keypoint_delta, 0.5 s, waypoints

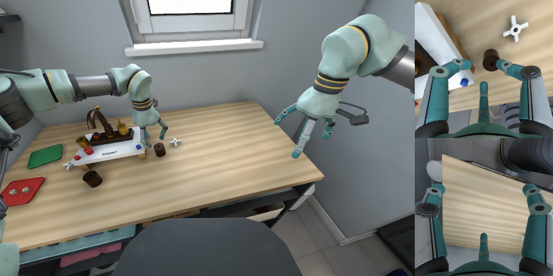R 277 308 333, 0 100 0, -100 0 -1, 142, tips 0 -82 147, 71 41 147, -71 41 147. L -223 425 442, -3 100 -2, 92 4 38, 52, tips 0 34 147, 29 -17 146, -30 -17 147. Base. Camera 510, 0 69 72, 100 0 0

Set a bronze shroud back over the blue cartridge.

R500500500 L518518492497500503505501507t500500500i500500500m500500500 B500500500
